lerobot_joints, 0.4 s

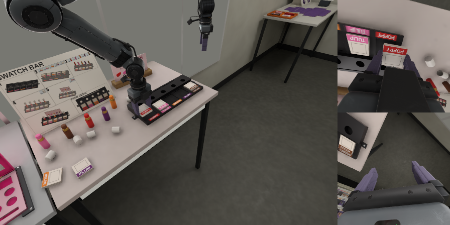R joints 57 58 -93 122 -72 -30 -76, 301 -255 180, 0 0 -100, 71 -71 0, 94. L joints 52 61 -117 115 -36 -39 -51, 206 294 67, 0 0 -100, -1 100 0, 59. Torso joints 669. Base. Camera -345 612 598, 56 -49 -67, -68 -73 -4
{"right_j1.pos": 57.3, "right_j2.pos": 57.6, "right_j3.pos": -92.5, "right_j4.pos": 121.6, "right_j5.pos": -72.1, "right_j6.pos": -30.2, "right_j7.pos": -75.5, "right_grip.pos": 100, "left_j1.pos": 51.9, "left_j2.pos": 60.9, "left_j3.pos": -116.6, "left_j4.pos": 115.0, "left_j5.pos": -36.3, "left_j6.pos": -38.6, "left_j7.pos": -50.6, "left_grip.pos": 63, "t1.pos": 669.1, "forward.pos": 0.0, "left.pos": 0.0, "turn_left.pos": 0.0}

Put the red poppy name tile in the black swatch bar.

{"right_j1.pos": 57.3, "right_j2.pos": 57.6, "right_j3.pos": -92.5, "right_j4.pos": 121.6, "right_j5.pos": -72.0, "right_j6.pos": -30.2, "right_j7.pos": -75.5, "right_grip.pos": 100, "left_j1.pos": 49.5, "left_j2.pos": 54.1, "left_j3.pos": -115.5, "left_j4.pos": 110.3, "left_j5.pos": -36.6, "left_j6.pos": -39.4, "left_j7.pos": -47.7, "left_grip.pos": 52, "t1.pos": 669.3, "forward.pos": -0.1, "left.pos": 0.0, "turn_left.pos": 0.0}
